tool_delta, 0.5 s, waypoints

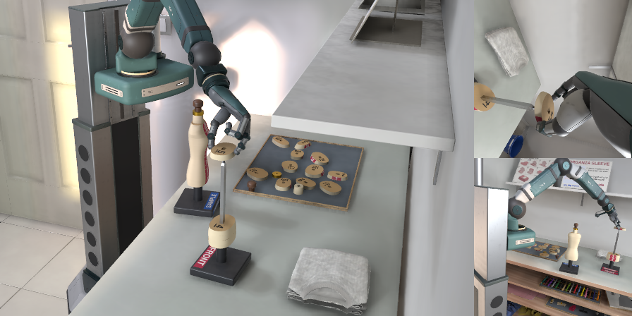R -10 529 1207, -25 77 -59, 92 -1 -40, 33, tips 16 13 124, 15 77 125, 6 44 69. Base. Camera 861, 1 42 91, 100 -3 0

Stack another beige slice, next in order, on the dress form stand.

R582499596500500500485t500504500i501496499m500500501 B500500500
